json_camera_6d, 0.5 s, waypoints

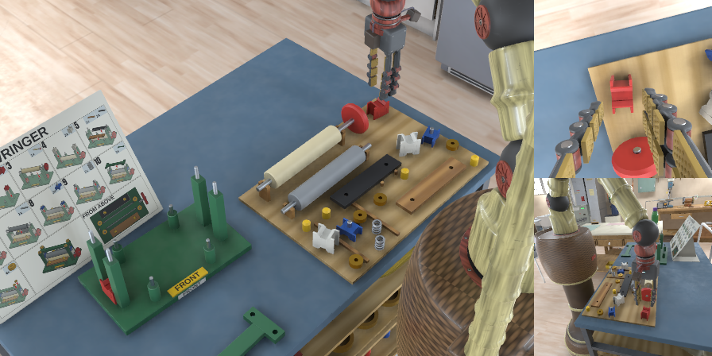R 273 -227 1812, 4 70 71, 55 58 -60, 44. Base. Camera 2110, -4 -70 -71
{"arm": {"position": [0.273, -0.227, 1.812], "rotation": [0.833, -0.415, 0.366, 0.552, 0.578, -0.601], "gripper": 0.044}, "base": [0.000, 0.000, 0.000]}

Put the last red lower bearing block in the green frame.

{"arm": {"position": [0.274, -0.197, 1.843], "rotation": [0.823, -0.429, 0.372, 0.566, 0.570, -0.596], "gripper": 0.044}, "base": [0.000, 0.000, 0.000]}
